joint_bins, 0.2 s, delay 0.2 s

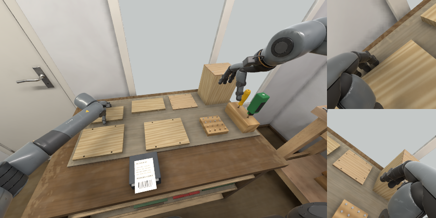R joints 25 121 -18 109 -70 52 -162, 504 -337 304, 0 0 -100, 100 0 0, 96, tips 17 -13 122, 29 106 123, 6 107 125, -18 107 121. L joints 43 47 -46 78 40 -55 41, 718 277 22, 1 -1 -100, -100 -4 -1, 96, tips 16 27 115, 31 -121 113, 6 -122 115, -20 -122 111. Torso joints 635. Base. Head -8 43. Camera 132 -11 575, 73 -10 -68, -14 -99 0

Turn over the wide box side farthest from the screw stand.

128 128 129 128 128 128 128 255 128 128 128 128 128 128 128 128 128 128 128 128 132 134 134 138 135 116 126 255 128 128 128 128 128 128 128 128 128 128 128 128 128 128 128 128 128 128
